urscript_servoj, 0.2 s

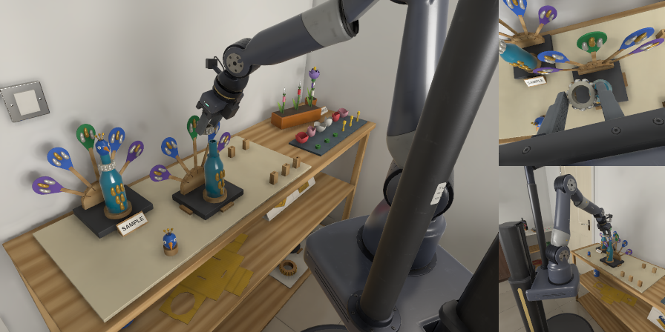R joints -41 21 94 -5 34 10, 449 327 277, 42 30 -86, 58 -82 0, 42. Torso joints 532. Base. Camera -302 481 625, 80 -29 -52, -33 -94 2
servoj([-0.7223, 0.3620, 1.6474, -0.0955, 0.5928, 0.1750])
rq_move(158)
set_torso([0.532])
set_base([0.000, 0.000, 0.0000])

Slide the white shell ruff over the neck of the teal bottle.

servoj([-0.6611, 0.3863, 1.6605, -0.0598, 0.5539, 0.1107])
rq_move(172)
